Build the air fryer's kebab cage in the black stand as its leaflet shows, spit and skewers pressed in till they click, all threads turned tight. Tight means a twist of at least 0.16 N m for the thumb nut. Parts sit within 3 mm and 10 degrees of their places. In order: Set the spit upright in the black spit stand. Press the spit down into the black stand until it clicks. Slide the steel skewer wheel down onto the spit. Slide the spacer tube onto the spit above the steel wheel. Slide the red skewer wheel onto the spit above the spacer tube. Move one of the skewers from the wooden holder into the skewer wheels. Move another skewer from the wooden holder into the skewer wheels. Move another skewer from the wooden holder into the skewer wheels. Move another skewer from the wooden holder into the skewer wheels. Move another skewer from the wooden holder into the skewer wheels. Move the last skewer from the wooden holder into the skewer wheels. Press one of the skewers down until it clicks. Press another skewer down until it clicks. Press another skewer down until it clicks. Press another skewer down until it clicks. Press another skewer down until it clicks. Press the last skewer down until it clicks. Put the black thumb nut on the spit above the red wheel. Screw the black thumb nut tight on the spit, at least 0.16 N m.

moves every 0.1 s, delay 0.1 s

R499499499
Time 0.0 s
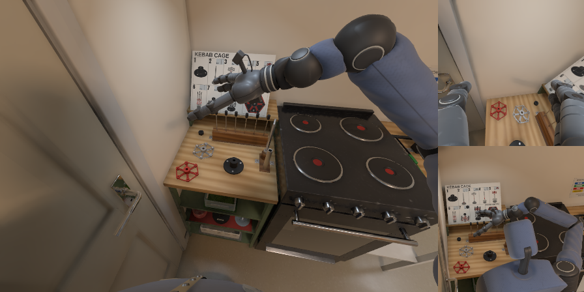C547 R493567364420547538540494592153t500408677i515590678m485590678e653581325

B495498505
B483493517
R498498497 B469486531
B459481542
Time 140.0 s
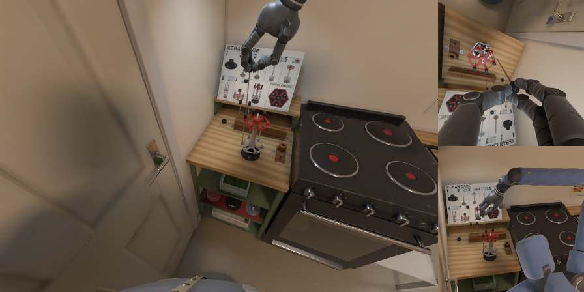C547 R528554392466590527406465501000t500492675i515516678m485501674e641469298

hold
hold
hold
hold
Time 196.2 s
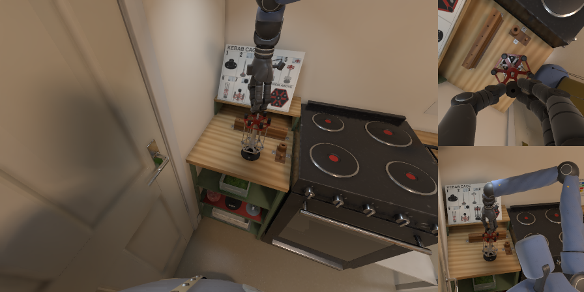C547 R536592395500600500520500402019t500480676i515521677m485521678e608466320

R509509501
R503510500
R499511499
R498508499
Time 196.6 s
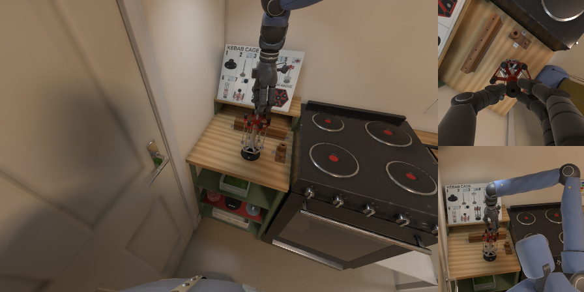C547 R540596396500600499520500402019t500480676i515521677m485521678e613471322

hold
hold
hold
hold
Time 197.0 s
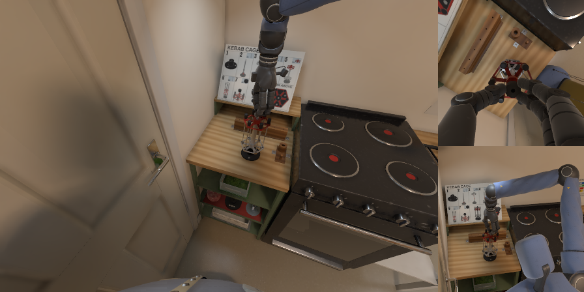C547 R541598396500600500520500402019t500480676i515521677m485521678e613472323

hold
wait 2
R498505499
R498511499
R499509499
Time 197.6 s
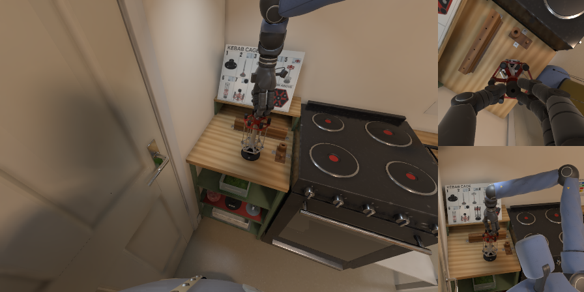C547 R540600396500600500520500402019t500480676i515521677m485521678e613473323

hold
hold
R498499499
R498499500500503500500
R499499500500521500500
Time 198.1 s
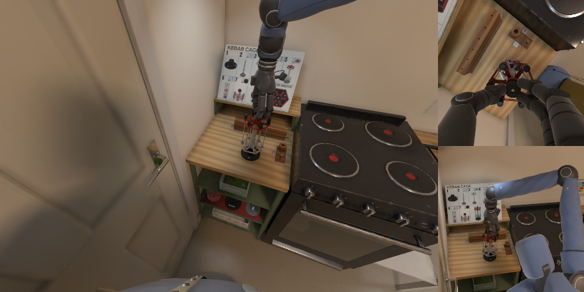C547 R541602396500600499520499402019t500480676i515521677m485521678e614474324

R499499499501540500500e510513505
R500499499501549500500
R499499499500552499500
R499499499500551499500e509516506
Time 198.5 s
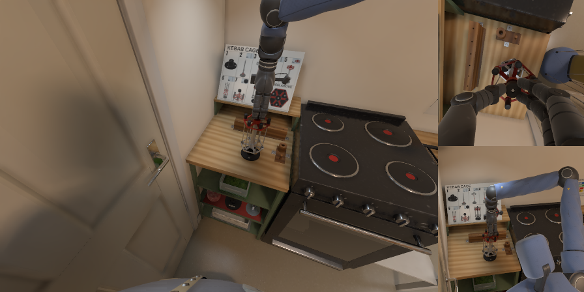C547 R541602396499600500473500404019t500480676i515521677m485521678e617479325

R499499499501550499500
R499499499501550500500e509515505
R499499499500549500500
R498499499500549500500
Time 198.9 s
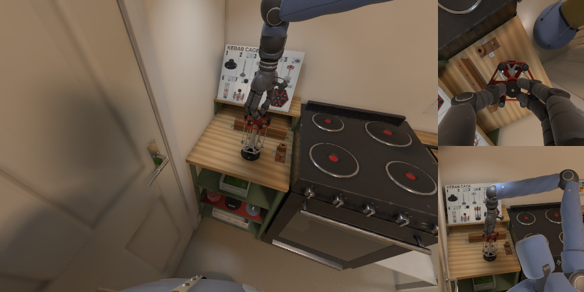C547 R541602396499600500415500447019t500480676i515521677m485521678e621484327

R498499499500550499500e506513505
R498499499501550499500
R497499499501549499500e505513505
R498499499500549500500
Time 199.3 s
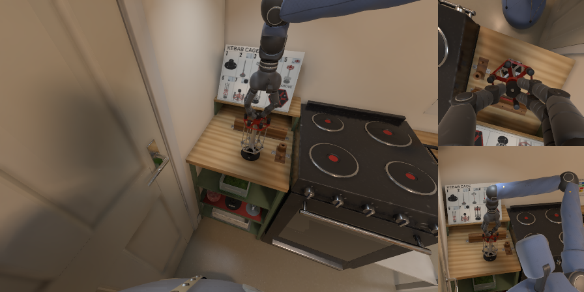C547 R541602395500600500401499517019t500479676i515521677m485521677e624490329

R498499500500550500500e504512504
R497499500500550499500
R497499499500550499500
R497499500501549500500t500511496i500493498m500491497e503512505
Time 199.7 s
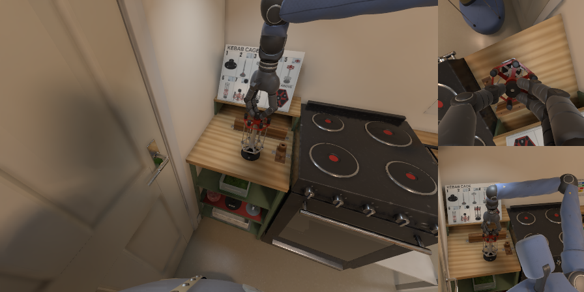C547 R541602395500600500437500578019t500479676i515520677m485520677e626494331

R498499500501549500500t500501500i500499500m500499500
R498499500500542499500t500499500i500502500m500501500
R498499500500524500500t500498500i500503500m500503500
R498500500500501500500t500497500i500504500m500504500e497492497
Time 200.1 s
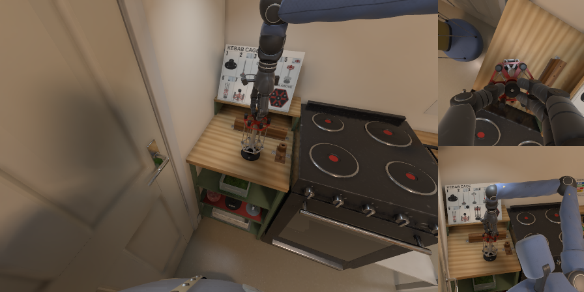C547 R541602395500600500501500600022t500477677i515521677m485521678e627499333

R500499499500477500500t500498499i500504500e492477492
R499498499500461500500i500502500
R499498499500455500500t500499500e496487495
R501499500500453500500t500498500i500501500m500501500
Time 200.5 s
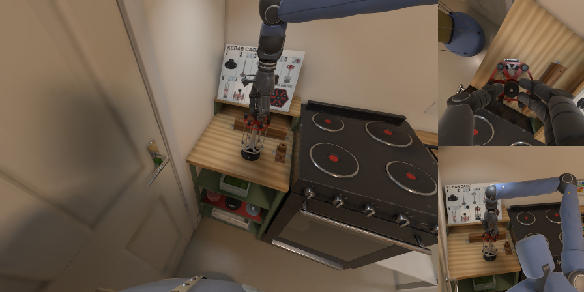C547 R540602395500600500476500597029t500474676i515525677m485525678e624492330

R500498500500451501500m500501500e497490496
R500498500500451501500t500499500m500501500
R499498500500451500500i500501500m500501500e495490497
R499499500500451500500i500501500
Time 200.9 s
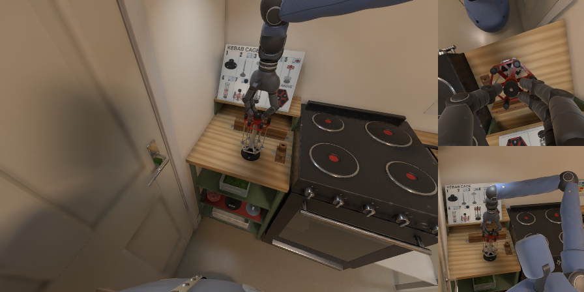C547 R541602395499600500418499558031t500472676i515526677m485526678e623487328

R498498500500452500500i500501501
R499499499500454500500
R499499500500456500500
R499499500500455500500
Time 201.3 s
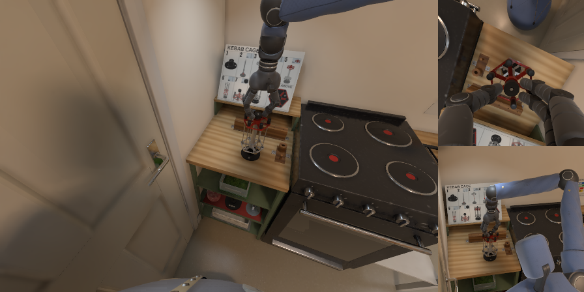C547 R541602395500600500400500491033t500472676i515527678m485526678e620483327

R498498500500453500500
R498498499500452501500e492489497
R498498499500451501500
R498498500500451500500
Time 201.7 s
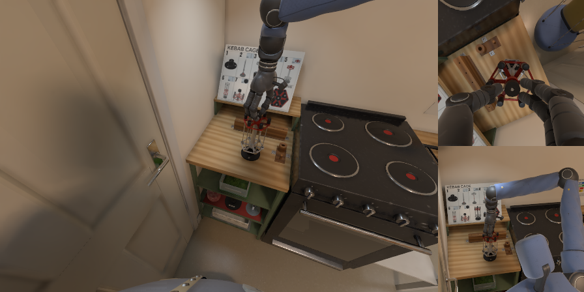C547 R541602396499600500429499430033t500472676i515527678m485527678e618479326

R498499500500450500500e487488497
R499499500500449500500
R498498499500449500500e487486495
R498498499500449500500
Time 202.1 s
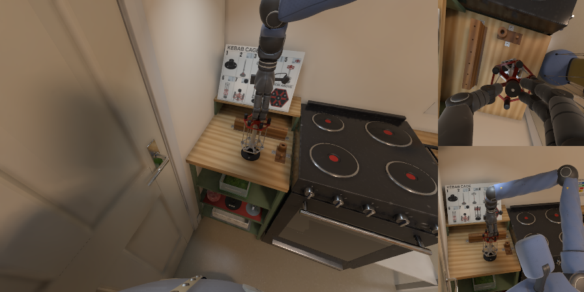C547 R541602396500600499496499400033t500472676i515527678m485527678e613473323

R498498499500449501500e487486495
R498499498500449501500
R498498498500449500500
R499499498500449500500e484487495
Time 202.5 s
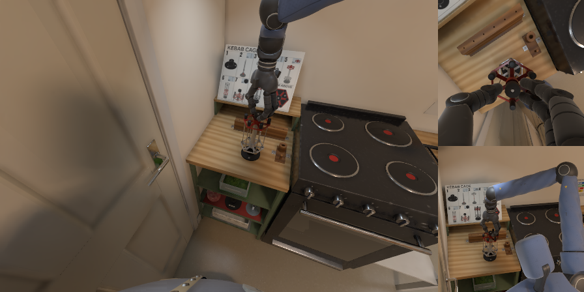C547 R540602396500600499566499424033t500472676i515527678m485527678e606466321

R499499499500449500500
R499498498500449501500
R499498498500449501500e484488495
R499499498500449500500
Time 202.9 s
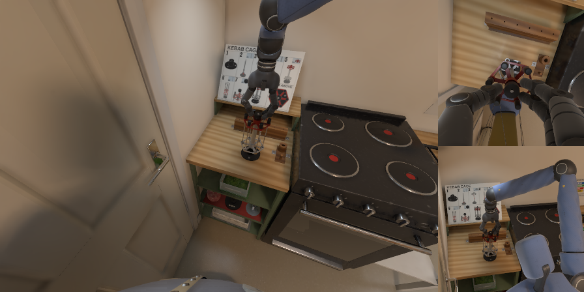C547 R540602396500600499600500491033t500472676i515527678m485527678e600460318

R499499498500449500500
R499498498500449500500t500501500i500498500m500499500
R500498499500450500500t500504500i500495500m500496500
R500498499500451500500i500495500e489494497
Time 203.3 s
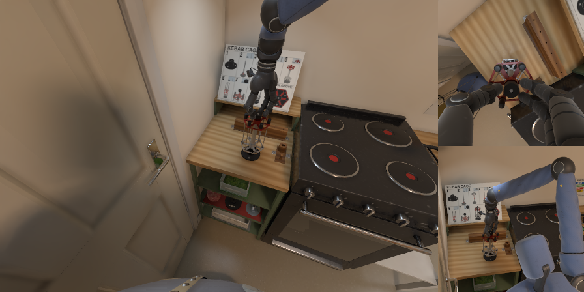C547 R540602395501600500578499562032t500472676i515527678m485526678e592454315

R499499499500462501500t500504500i500495500m500496500
R500499499500481500500t500499500i500495500m500496500
R500499499500495500500t500498500i500495500m500496500
Ri500495500m500496500
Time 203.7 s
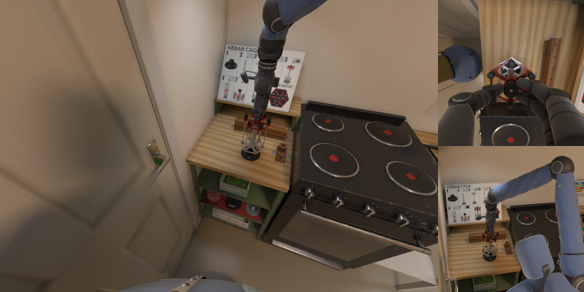C547 R541602395500600500536500593025t500474677i515521678m485522678e588451313

Ri500499500m500495500
R497499499500512500500t500505499i500497499m500498499e520515510
R496499498500532500500t500514496i500491497m500493497e547535520
R498499498500546500500t500519493i500486494m500486494e548540521
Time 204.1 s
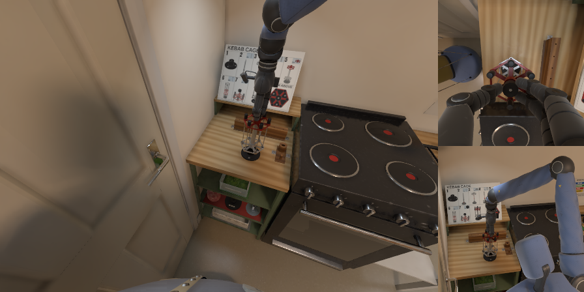C547 R541602395500600500542499591024t500473676i515518678m485520679e592453314

R499499499500552499500t500518493i500484494m500482493
R497499499500553499500t500519493i500484494m500482494
R497499500500552499500
R497499500500551500500
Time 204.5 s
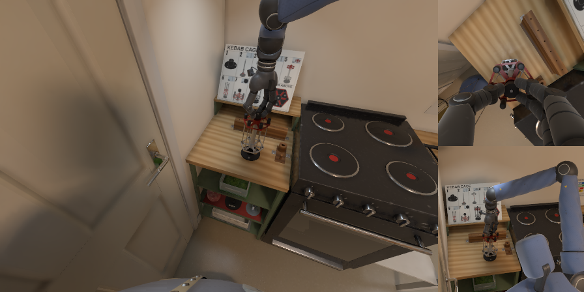C547 R540602395500600500592500540018t500477676i515516678m485520678e606465320

R498499500500552500500i500484493m500482493e512518509
R498499500500551500500
R498499500500551499500
R498499501500552499500e511517509
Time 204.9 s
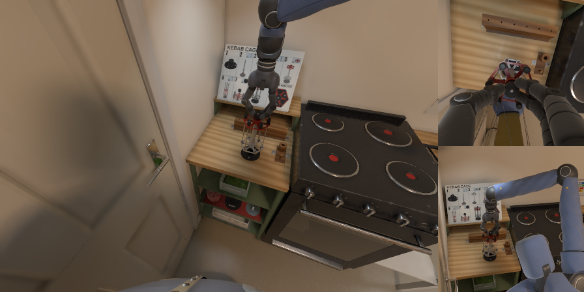C547 R540602396500600499594500466018t500478676i515517678m485520678e612472323

R498499501500551500500
R498499501501550500500
R498499501501550500500e510516506
R498499501500549499500
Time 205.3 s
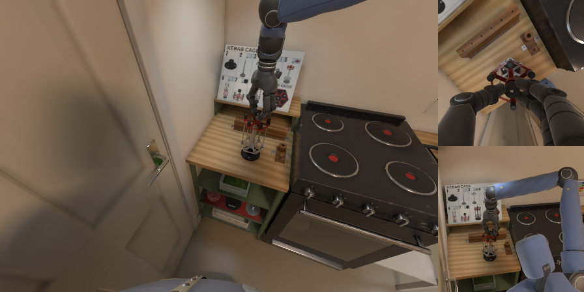C547 R540602396500600499545499411018t500479676i515517678m485520678e617480326

R498499500500549499500
R498499501501549500500e510515504
R499499501501549500500
R499499500501550500500
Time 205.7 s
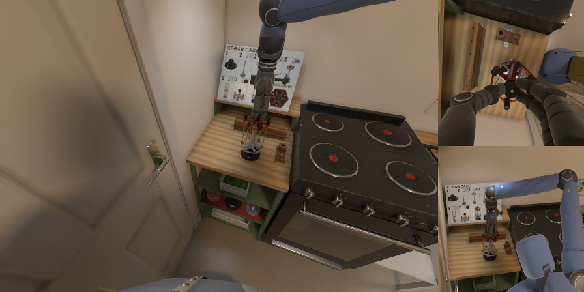C547 R541602396500600499474499403018t500479676i515517678m485521678e620485328

R498499500500550499500e507514505
R498499500500549499500
R498499500501549499500e506513504
R499499500501549500500
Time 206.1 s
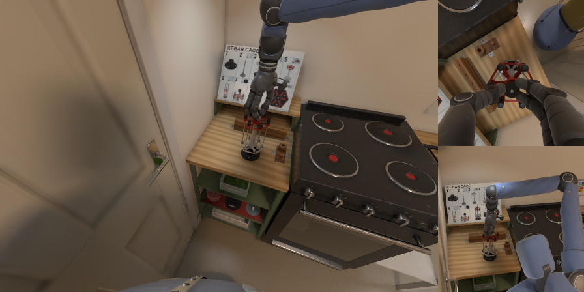C547 R541602395500600499416499445018t500479676i515517678m485520678e623490330

R499499500501550500500e507513503
R499499500500550500500
R498499500500549499500e503511504
R499499500500549499500
